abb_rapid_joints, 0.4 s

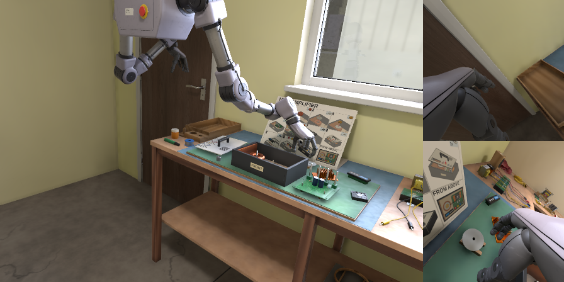R joints 14 12 57 -27 -72 95, 458 -493 81, 0 -1 -100, 1 -100 1, 66, tips 15 6 125, 24 88 125, 5 88 126, -11 40 66, -27 37 60. L joints 3 19 133 15 -97 13, 440 320 353, 0 0 -100, -100 0 0, 96, tips 15 12 123, 26 -105 124, 5 -106 125, -16 -106 122, -40 -102 103. Torso joints 656. Base. Camera -776 -977 536, 73 61 -32, 66 -75 7
T_ROB_R: MoveAbsJ [14.5,12.2,57.2,-27.3,-71.8,95.3], vmax, fine, tool0;
T_ROB_R: g_MoveTo 66.4;
T_ROB_R: Set_thumb [14.8,6.1,124.7];
T_ROB_R: Set_index [24.2,87.5,125.2];
T_ROB_R: Set_middle [5.0,87.6,125.5];
T_ROB_R: Set_ring [-11.3,40.2,66.0];
T_ROB_R: Set_little [-27.0,37.3,59.7];
T_ROB_L: MoveAbsJ [2.7,18.7,132.6,15.4,-96.7,12.6], vmax, fine, tool0;
T_ROB_L: g_MoveTo 96.0;
T_ROB_L: Set_thumb [15.0,12.0,123.1];
T_ROB_L: Set_index [25.9,-105.5,124.4];
T_ROB_L: Set_middle [5.0,-106.2,125.3];
T_ROB_L: Set_ring [-16.1,-106.3,121.7];
T_ROB_L: Set_little [-39.7,-102.0,103.2];
Set_torso [655.6];
Set_base [0.0,0.0,0.0];

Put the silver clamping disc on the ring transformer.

T_ROB_R: MoveAbsJ [14.9,12.0,55.5,-27.8,-70.7,96.3], vmax, fine, tool0;
T_ROB_R: g_MoveTo 66.5;
T_ROB_R: Set_thumb [14.9,5.9,124.7];
T_ROB_R: Set_index [24.5,87.7,125.7];
T_ROB_R: Set_middle [5.0,87.8,125.5];
T_ROB_R: Set_ring [-11.5,40.2,66.1];
T_ROB_R: Set_little [-27.2,37.3,59.8];
T_ROB_L: MoveAbsJ [2.8,18.8,132.5,15.5,-96.7,12.7], vmax, fine, tool0;
T_ROB_L: Set_index [25.9,-105.4,124.4];
